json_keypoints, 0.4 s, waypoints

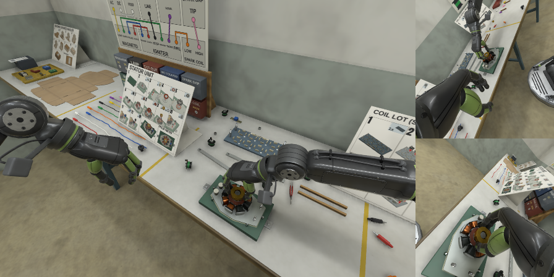R 437 -49 875, 0 1 -100, 47 88 1, 36, tips 15 19 125, 24 69 126, 6 70 126, -10 40 59, -21 40 53. L 360 251 1005, -1 1 -100, -36 93 1, 33, tips 15 -23 124, 24 -70 125, 6 -71 125, -10 -40 66, -22 -39 59. Base. Head 6 41. Camera 106 10 1382, 75 7 -66, 10 -100 0
{"right": {"points": [436.1, -49.7, 994.8, 423.5, -73.5, 874.5, 449.5, -24.1, 875.0], "thumb": [15.3, 18.6, 124.5], "index": [23.7, 68.7, 125.7], "middle": [5.7, 70.1, 125.7], "ring": [-9.5, 40.5, 59.1], "little": [-21.1, 40.1, 53.3]}, "left": {"points": [360.8, 250.1, 1124.8, 350.5, 275.5, 1005.1, 369.4, 226.3, 1004.6], "thumb": [14.9, -22.7, 124.3], "index": [24.0, -70.1, 125.0], "middle": [6.4, -70.8, 125.0], "ring": [-9.9, -40.2, 66.1], "little": [-21.5, -38.7, 59.3]}, "base": [0.0, 0.0, 0.000], "head": [0.099, 0.719]}

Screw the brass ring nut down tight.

{"right": {"points": [436.4, -51.3, 994.8, 418.0, -59.2, 874.7, 455.4, -42.4, 874.8], "thumb": [16.9, 36.1, 121.3], "index": [22.2, 57.9, 123.8], "middle": [5.5, 59.7, 122.4], "ring": [-10.5, 42.2, 56.3], "little": [-21.1, 41.0, 51.9]}, "left": {"points": [360.3, 250.0, 1125.2, 350.7, 274.9, 1005.3, 369.1, 225.6, 1005.1], "thumb": [15.0, -22.3, 124.3], "middle": [6.1, -71.4, 124.9], "ring": [-9.9, -40.3, 65.5], "little": [-21.1, -39.0, 58.5]}, "base": [0.0, 0.1, 0.000], "head": [0.101, 0.718]}
